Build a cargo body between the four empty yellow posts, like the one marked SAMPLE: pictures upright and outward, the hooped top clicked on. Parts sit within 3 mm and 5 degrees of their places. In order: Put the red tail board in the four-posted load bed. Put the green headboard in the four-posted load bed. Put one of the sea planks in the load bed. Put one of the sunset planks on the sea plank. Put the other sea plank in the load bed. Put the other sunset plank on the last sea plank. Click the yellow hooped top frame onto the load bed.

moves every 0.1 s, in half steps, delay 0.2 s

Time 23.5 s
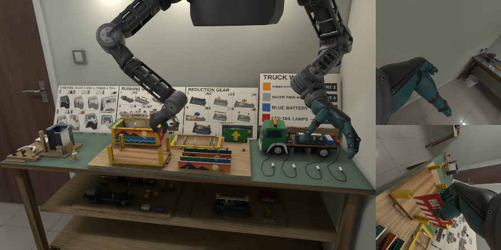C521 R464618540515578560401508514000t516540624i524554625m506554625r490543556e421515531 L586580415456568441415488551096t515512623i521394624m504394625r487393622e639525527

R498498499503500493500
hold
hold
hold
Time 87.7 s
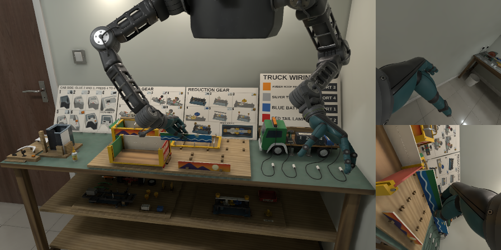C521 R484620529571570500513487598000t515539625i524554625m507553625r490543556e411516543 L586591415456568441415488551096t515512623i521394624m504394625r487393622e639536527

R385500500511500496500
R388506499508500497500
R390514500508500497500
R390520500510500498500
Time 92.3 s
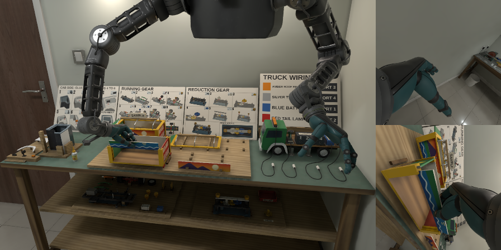C521 R431629529569572497510495599000t515539625i524555625m507553625r490543556e410516547 L586591415456568441415488551096t515512623i521394624m504394625r487393622e639536527

hold
hold
R503504499497500501500
R502508501495500502500
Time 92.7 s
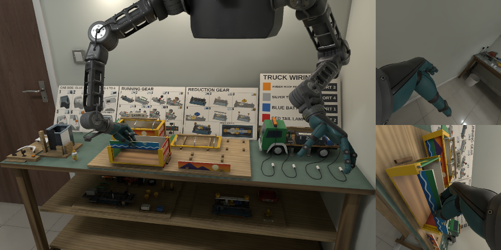C521 R431629530569572491510503599000t516539625i524555625m507553625r490544556e409514550 L586591415456568441415488551096t515512623i521394624m504394625r487393622e639536527

R502524501
R503540499
R503554497
R501558498
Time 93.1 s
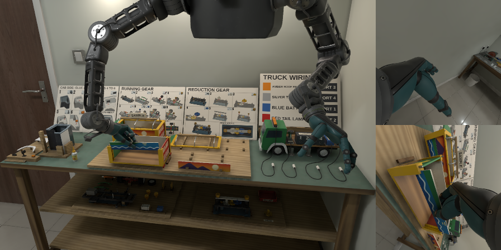C521 R431633530568572489510505599000t516539625i524555625m507552625r490544556e411517549 L586591415456568441415488551096t515512623i521394624m504394625r487393622e639536527

R499558497
R498552499t499510497i499496499m499494497
R498532499t500503499i500499500m500498499
Rt500499500i500501500m500501500
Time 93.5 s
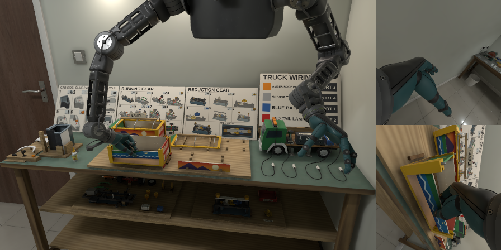C521 R431644529569572489510505599000t516539625i524555625m507553625r490544556e418527543 L586591415456568441415488551096t515512623i521394624m504394625r487393622e639537527

Rt500497500i500503500m500503500
Rt500495500i500505500m500504500
Rt500489499i500511499m500511499r500498504
Rt500492500i500507500m500509500r500497506
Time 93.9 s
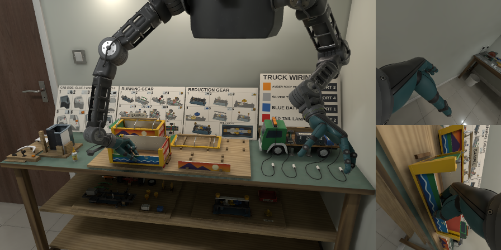C521 R431647529568572489510505599004t516537625i524557625m506556626r490544556e419529543 L586591415456568441415488551096t515512623i521394624m504394625r487393622e639536527

Ri500503500m500506500r500497507
Rt499499500r500499506
Rr500500504
hold
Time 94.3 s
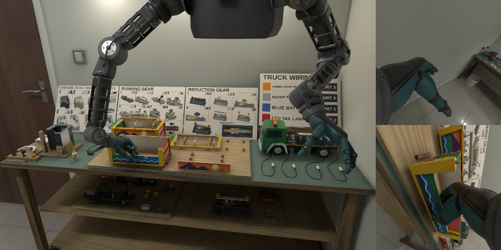C521 R431647529568572489510505599021t515528625i524565625m507565625r490540562e419529543 L586591415456568441415488551096t515512623i521394624m504394625r487393622e639536527

Rr500500501
hold
hold
R503476499
R507448499
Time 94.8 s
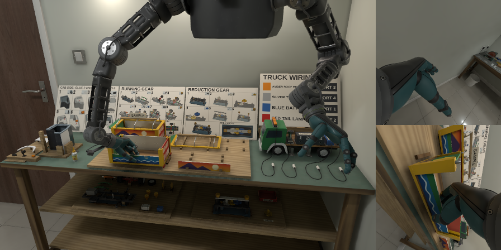C521 R431646529568572489510505599020t515529625i524564625m507565625r490540566e419529543 L586591415456568441415488551096t515512623i521394624m504394625r487393622e639536527

R525424494e448426527
R551418490503500499500
R584428486
R599448486503500497500
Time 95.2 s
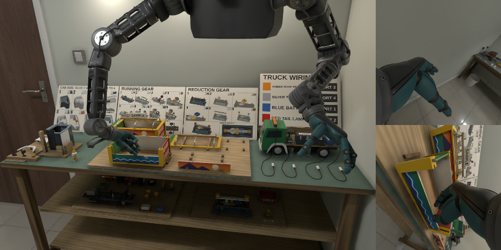C521 R436634528568573489510505599020t515529625i524564625m507565625r490540566e411516548 L586591415456567441415488551096t515512623i521394624m504394625r487393622e639536527

R611464485503502497500
R613476484505502498500
R614492482505502498500
R614506482e520528456
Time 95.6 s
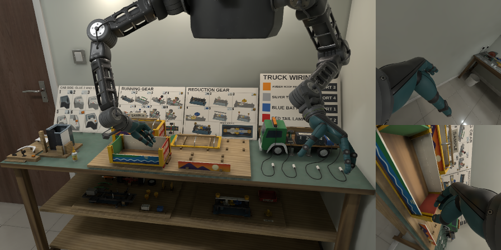C521 R457625525568573491511502599020t515529625i524564625m507565625r490540566e409512548 L586591415456568441415488551096t515512623i521394624m504394625r487393622e639536527

R613520484503500497500
R611528485505500498500
R610538487505502498500
R606544485503502497500
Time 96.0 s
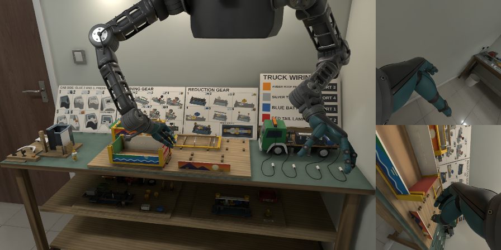C521 R480629522569572493511499599020t515529625i524564625m507565625r490540566e414519539 L586591415456568441415488551096t515512623i521394624m504394625r487393622e639536527

R602548485503502499500
R597548486503502499500
R580542489503500499500
R556532493
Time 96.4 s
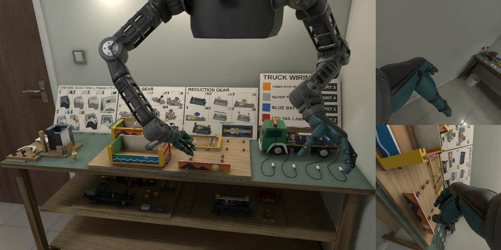C521 R501638519570571494512496599020t515529625i524564625m507565625r490540566e426532531 L586591415456568441415488551096t515512623i521394624m504394625r487393622e639536527

R529516496
hold
hold
hold
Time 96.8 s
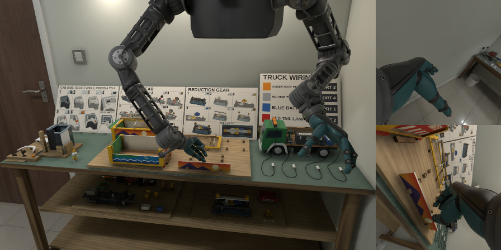C521 R509642518570571495512495599020t515529625i524564625m507565625r490540566e432536528 L586591415456568441415488551096t515512623i521394624m504394625r487393622e639536527

hold
R500522500
R500542500502502501500
R502550501503502499500
R500544500
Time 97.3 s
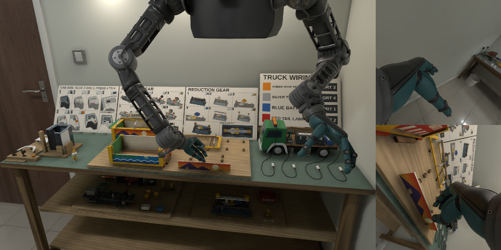C521 R508645518570571495512495599020t515529625i524564625m507565625r490540566e435539528 L586591415456568441415488551096t515512623i521394624m504394625r487393622e639536527

R497528501
R500512500
hold
Rt500506500i500495500m500495500
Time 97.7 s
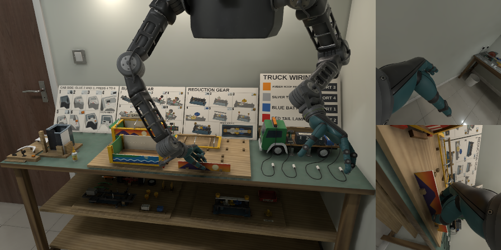C521 R509652518570571495513494599020t515529625i524564625m507565625r490540566e440543528 L586591415456568441415488551096t515512623i521394624m504394625r487393622e639536527

hold
Rt500506500i500495500m500495500
Rt500506500i500495500m500495500
Rt500505500i500495500m500495500
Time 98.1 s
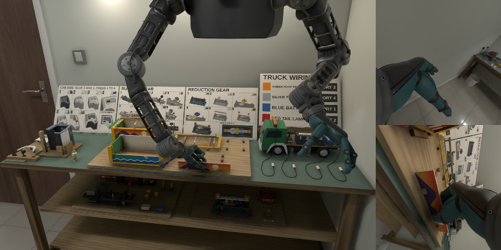C521 R509652518570571495513494599011t515534625i524560625m507561625r490540566e440543528 L586591415456568441415488551096t515512623i521394624m504394625r487393622e639536527

Rt500505500i500495500m500495500
Rt500501500i500495500m500495500
Rt500503499i499498500m500499500
Rt501508497i499498498m499498498
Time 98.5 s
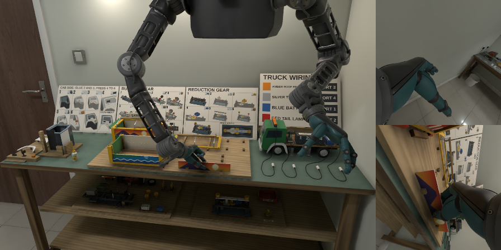C521 R509652518570571495513495599002t515538625i524554626m507555626r490540566e440543528 L586591415456568441415488551096t515512623i521394624m504394625r487393622e639536527

Rt502514495i498497498m499497497r500500497
Rt502516495i499495498m499494497
Rt502514495i499494498r500500497
Rr500500497
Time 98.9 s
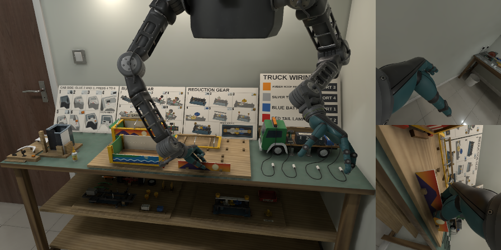C521 R509652517570571495513495599000t515540624i523554625m506555625r490540564e440543528 L586591415456568441415488551096t515512623i521394624m504394625r487393622e639536527

Rt501513495m500494497
Rr500500497
hold
R497486501r500501497
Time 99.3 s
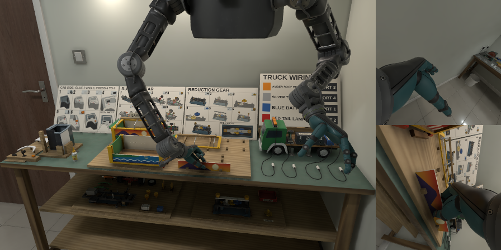C521 R509652518570571495513495599000t515540624i524554625m506555625r490540560e440543528 L586591415456568441415488551096t515512623i521394624m504394625r487393622e639536527

R495460497
R473442487503500499500
R443436471507500499500r500501498e450452490
R414448458510500498500
R399468451512500499500
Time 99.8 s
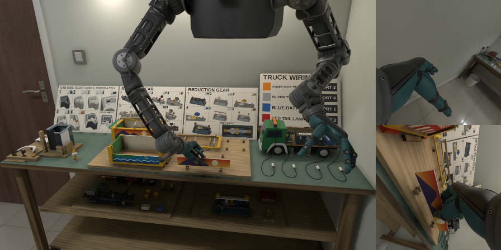C521 R505644516570571495513493599000t515540624i524554625m506555625r490541557e432536528 L586591415456568441415488551096t515512623i521394624m504394625r487393622e639536527

R390482456512500497500
R387484463512498497500
R384480479512498497500
R384476499512500497500
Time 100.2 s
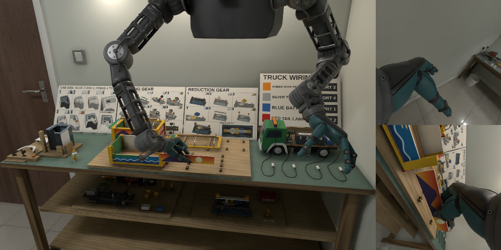C521 R485637508571570501513485598000t515540624i524554625m506555625r490542556e428531526 L586591415456568441415488551096t515512623i521394624m504394625r487393622e639536527

R385470519512500497500
R390466537512500497500
R396464549511500496500
R401464557511500496500
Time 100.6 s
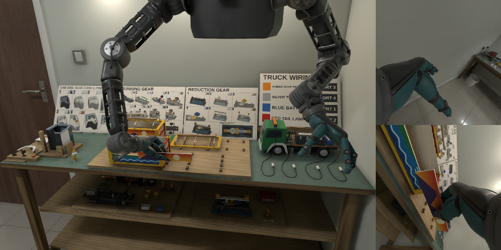C521 R461632509573568507512477596000t515540624i524554625m506555625r490542556e423528529 L586591415456568441415488551096t515512623i521394624m504394625r487393622e639536527

R403464561511500496500e469472530
R407466563511498496500e475474526
R420478553508498497500
R443502542505500498500
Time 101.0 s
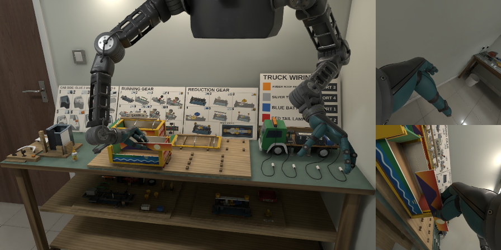C521 R442624521575565512512469594000t515540624i524554625m506555625r490542556e417522535 L586591415456568441415488551096t515512623i521394624m504394625r487393622e639536527

R469516523503500497500
hold
hold
R500500500
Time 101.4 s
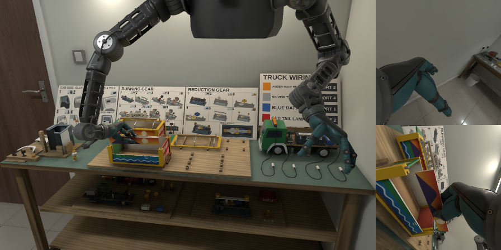C521 R431624528576563514511466593000t515540624i524554625m506555625r490542556e418525536 L586591415456568441415488551096t515512623i521394624m504394625r487393622e639536527

hold
R500500500
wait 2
R501506503497502501500
R501512503497504503500
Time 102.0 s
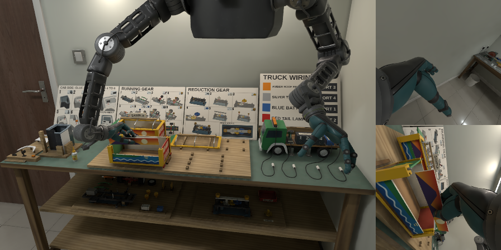C521 R431624528576563515511466593000t515540624i524554625m506555625r490542556e418525536 L586591415456568441415488551096t515512623i521394624m504394625r487393622e639536527

R501510503
R500504500
R500504500498500499500
R499508502
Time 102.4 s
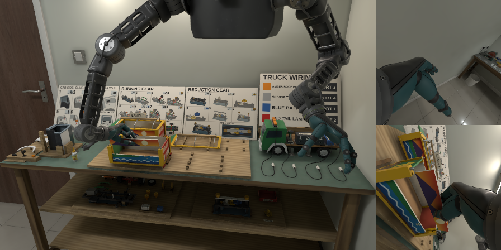C521 R431626529575564512513467594000t515540624i524554625m506555625r490542556e419525536 L586591415456568441415488551096t515512623i521394624m504394625r487393622e639536527

R500510500
hold
R501504498500498500500
R498502499500496500500
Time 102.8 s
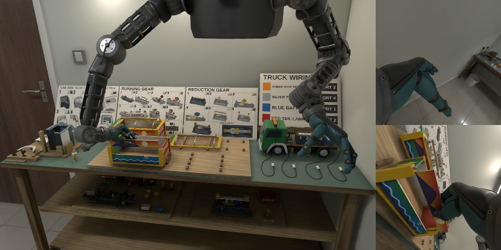C521 R431627529576564512512468594000t515540624i524554625m506555625r490542556e420527536 L586591415456568441415488551096t515512623i521394624m504394625r487393622e639536527

R497502497498496499500
R497502497497496501500
R497502501
R496502505499500502500
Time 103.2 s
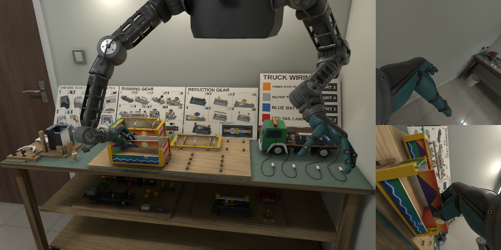C521 R431628528575564513510469595000t515540624i524554625m506555625r490542556e420527535 L586591415456568441415488551096t515512623i521394624m504394625r487393622e639536527

R497502505500502504500
R497502503
R496502500500502504500
hold
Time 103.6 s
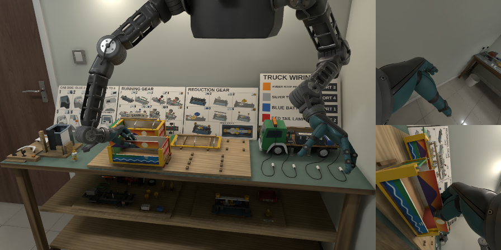C521 R431628529574566513511469595000t514540624i524554625m506555625r490542556e420527536 L586591415456568441415488551096t515512623i521394624m504394625r487393622e639536527

R496502498499502502500
R497500497497502501500
R497500497495502502500
R496500498492502503500t501512496i498493497r500501500
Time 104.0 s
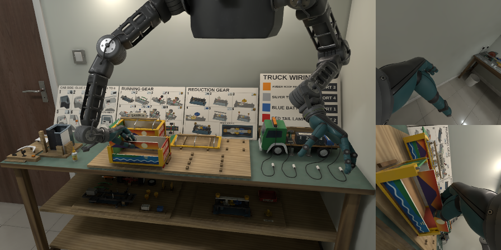C521 R431629528573567511513470595000t515540624i524554625m506555625r490542556e420527536 L586591415456568441415488551096t515512623i521394624m504394625r487393622e639536527

R499502502485502504500
R501504507478500505500
R503502508475500506500
R505502504478500505500
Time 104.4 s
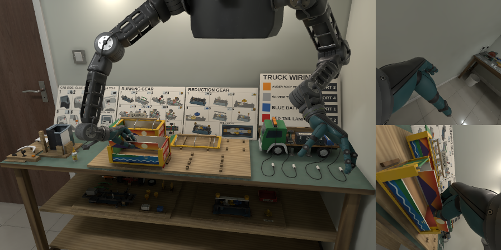C521 R431630529572569504514479597000t515540624i524554625m506554625r490543556e416523541 L586591415456568441415488551096t515512623i521394624m504394625r487393622e639536527

R504500502486500502500
hold
hold
R500500500
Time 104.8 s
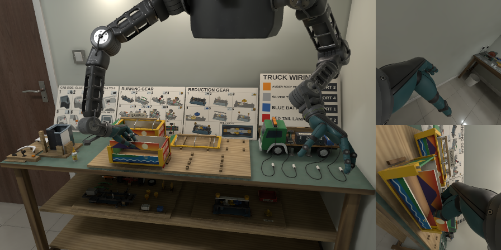C521 R431630529570571497514490598000t515540624i524554625m506554625r490543556e412519545 L586591415456568441415488551096t515512623i521394624m504394625r487393622e639536527

hold
hold
R500504500501500498500
R500510500
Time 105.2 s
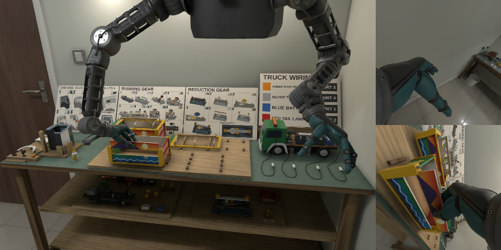C521 R431630529570571497514490598000t515540624i524554625m506554625r490543556e412519545 L586591415456568441415488551096t515512623i521394624m504394625r487393622e639536527

R500520500499500497500
R500528500
R500532500
R500530500t500509497i499495498m500496498
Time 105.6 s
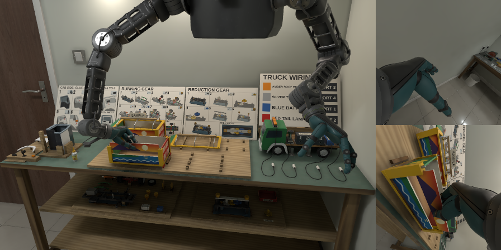C521 R431633529571570497514490598000t515540624i524554625m506554625r490543556e415523544 L586591415456568441415488551096t515512623i521394624m504394625r487393622e639536527

R500520500t500503499i500498499m500498499
Rt500499500i500501500m500501500
Rt500497500i500503500m500503500
Rt500495500i500505500m500505500
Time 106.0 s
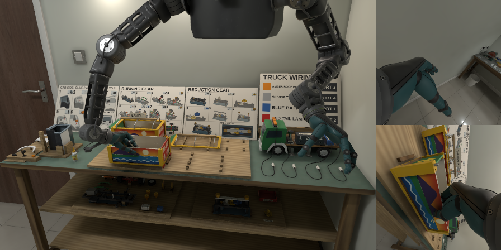C521 R431638530571570497514490598001t514539624i524555625m506555625r490543556e418527542 L586591415456568441415488551096t515512623i521394624m504394625r487393622e639536527

Rt500490500i500510500m500509500r500498504
Rt500492500i500507500m500507500r500499505
Rm500504500r500499505
Rt501499500r500499506
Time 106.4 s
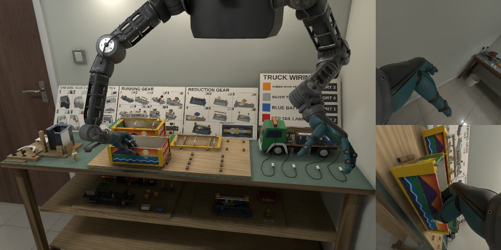C521 R431638529571570497514490599018t514530625i524563625m506564625r490542559e418526542 L586591415456568441415488551096t515512623i521394624m504394625r487393622e639536527

hold
Rr500499504
hold
hold
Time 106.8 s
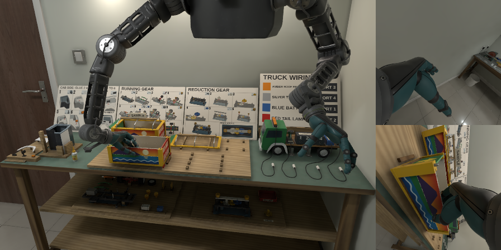C521 R431637529571570497514490599020t515529624i524564625m506564625r490540565e418526542 L586591415456568441415488551096t515512623i521394624m504394625r487393622e639536527

R500476500
R505452504502500501500t500499500i500501500m500501500
R519432520502500505500e449424543
R544430538501500507500i500502500m500501500
R569446556500500509500t500499500m500501500
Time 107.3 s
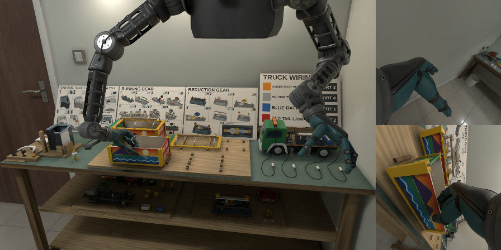C521 R432631530571571497514490598021t515529625i524564625m506565625r490540566e412518546 L586591415456567441415488551096t515512623i521394624m504394625r487393622e639536527

R582468567501500512500t500498500i500502500m500502500
R588482572502500514500
R588486572502498514500i500502500e497486565
R586492571501498516500t500499500m500501500
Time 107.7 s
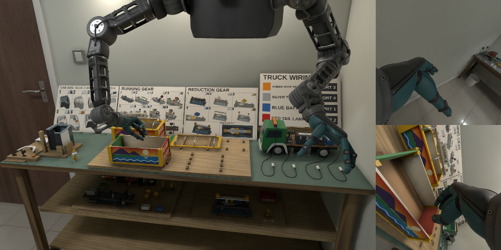C521 R445622542565576498515490598024t515527625i524566625m507566625r490540566e406507559 L586591415456568441415488551096t515512623i521394624m504394625r487393622e639536527

R587498574501500521500t500499500
R588502572503500526500e508508539
R587506574504498529500e514524531
R587514574505498531500e516534514
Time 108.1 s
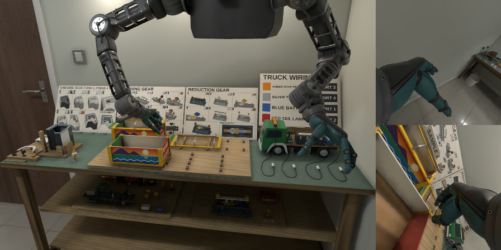C521 R462622556554584499516491598027t515526624i524568625m507568625r490540566e407507569 L586591415456568441415488551096t515512623i521394624m504394625r487393622e639536527

R584520570504500535500e521548503
R584526570505500537500e529564496
R585530573506498540500
R583532569506498540500
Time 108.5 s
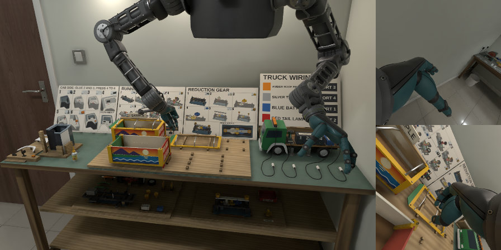C521 R479625571533594502516492598027t515526624i524568625m507568625r490540566e411516571 L586591415456567441415488551096t515512623i521394624m504394625r487393622e639537527

R576532564504498539500
R559530554504500530500
R542526537501500521500
R518516517501500512500
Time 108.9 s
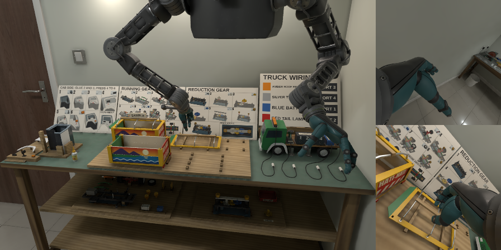C521 R495632585507600506517493598027t515526624i524568625m507568625r490540566e422534567 L586591415456568441415488551096t515512623i521394624m504394625r487393622e639537527

hold
hold
R498500499
hold
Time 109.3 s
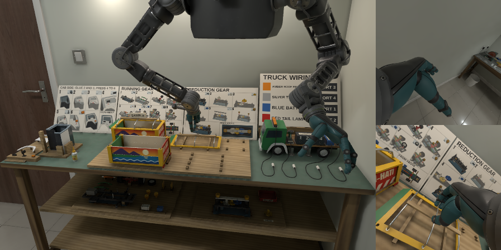C521 R498635588500600507517493598027t515526624i524568625m507568625r490540566e425537566 L586591415456568441415488551096t515512623i521394624m504394625r487393622e639537527

hold
R497520501
R497540501
R499550502501500498500
R500544500
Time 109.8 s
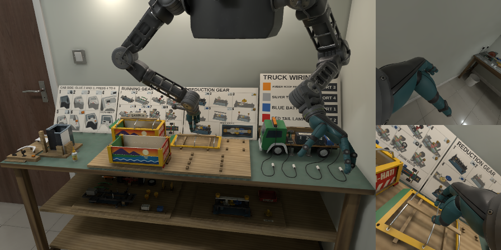C521 R498637588500600507517493598027t515526624i524568625m507568625r490540566e427539566 L586591415456568441415488551096t515512623i521394624m504394625r487393622e639537527

R499528502
R500512500
R500502500
Rt500506500i500496500m500495500
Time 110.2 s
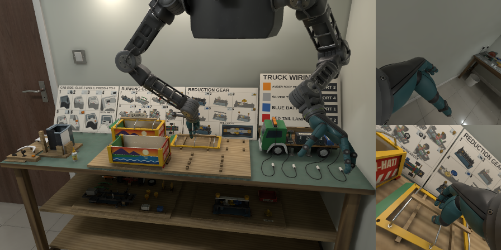C521 R498645588501600507517493598027t515526625i524568625m507568625r490540566e429541565 L586591415456568441415488551096t515512623i521394624m504394625r487393622e639537527

hold
Ri500496500m500495500
Rt500505500i500496500m500495500
Rt500505500i500496500m500495500
